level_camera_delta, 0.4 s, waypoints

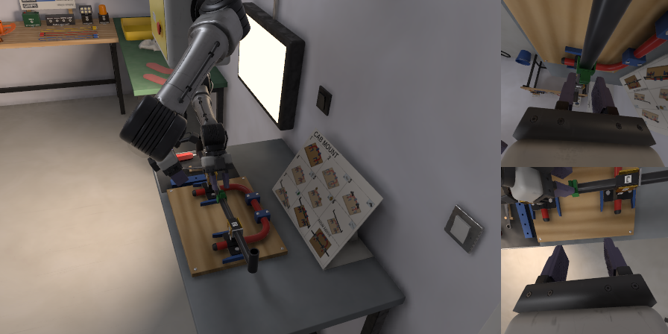R -176 727 961, 40 90 18, 41 0 -91, 59. L -52 840 1052, 20 82 -54, 94 0 34, 29. Base. Camera 993, 3 58 81, 100 -6 0

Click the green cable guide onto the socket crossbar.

R500500500 L496439513500500500531 B500500500
